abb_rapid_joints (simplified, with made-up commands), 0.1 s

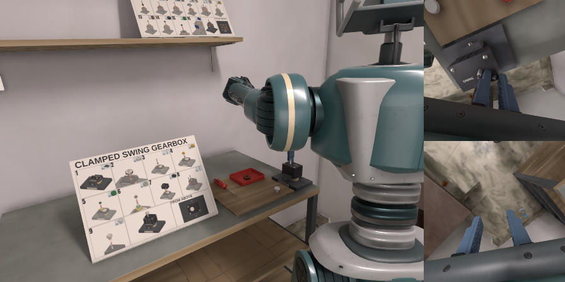R joints 115 54 -123 120 -82 72 -121, 390 -228 179, -1 0 -100, -2 100 0, 40. L joints 96 18 -117 82 -81 66 149, 505 75 97, 1 0 -100, 100 -3 1, 13. Torso joints 486. Base. Camera -549 346 530, 95 6 -30, 5 -100 -6
T_ROB_R: MoveAbsJ [115.3,53.6,-123.0,119.6,-82.3,72.4,-120.5], v10, fine, tool0;
T_ROB_R: g_MoveTo 39.6;
T_ROB_L: MoveAbsJ [95.7,17.7,-116.6,81.7,-80.8,66.1,149.5], v10, fine, tool0;
T_ROB_L: g_MoveTo 13.0;
Set_torso [486.3];
Set_base [0.0,0.0,0.0];

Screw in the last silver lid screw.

T_ROB_L: MoveAbsJ [95.2,18.0,-115.9,81.7,-81.4,66.5,137.0], v30, fine, tool0;
T_ROB_L: g_MoveTo 7.0;
Set_base [-0.2,0.1,0.0];
